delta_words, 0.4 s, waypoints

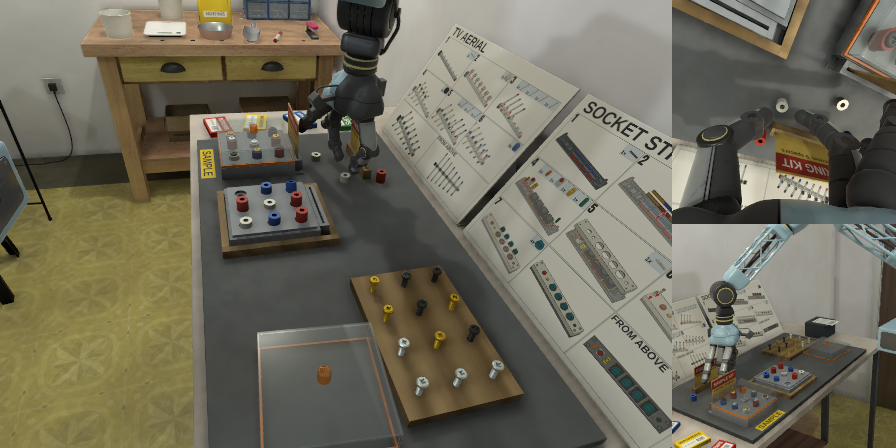R 53 413 748, -3 100 4, -58 -5 81, 29, tips 0 -27 176, 30 124 157, 0 25 178, -30 122 159. Camera 483, 5 61 79, 100 -7 0

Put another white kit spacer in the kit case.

R right 1 down 25 tipaway 0 open 1t500500500i500500500m500499500r500503497
